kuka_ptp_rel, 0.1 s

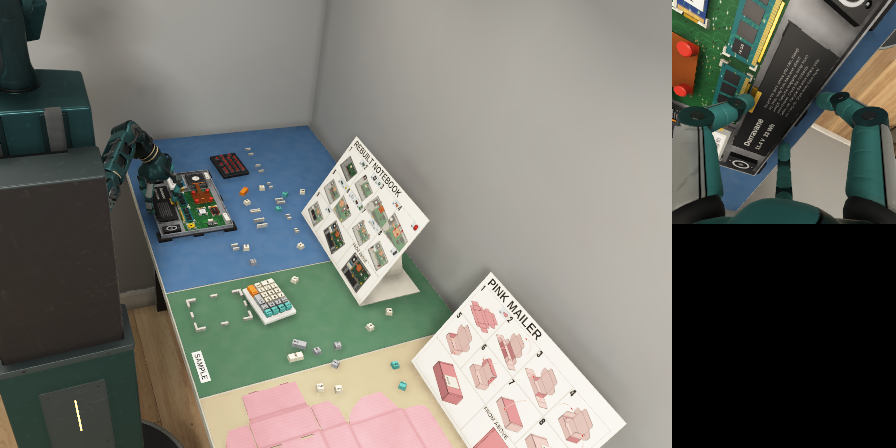R joints 26 38 63 -36 -83 -117, 532 -291 33, 0 0 -100, 0 100 0, 83, tips 0 -48 153, 44 25 153, -44 25 153. Torso joints 680. Base. Camera -958 -42 1139, 69 -40 -61, -41 -90 14

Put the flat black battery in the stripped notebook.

PTP_REL {A1 0.01, A2 0.03, A3 0.15, A4 0.01, A5 -0.15, A6 -0.12}
GRIP(81.8)
SET_index({index_x -1.4, index_y -1.5, index_z -0.1})
SET_middle({middle_x 1.5, middle_y -0.4, middle_z -0.2})
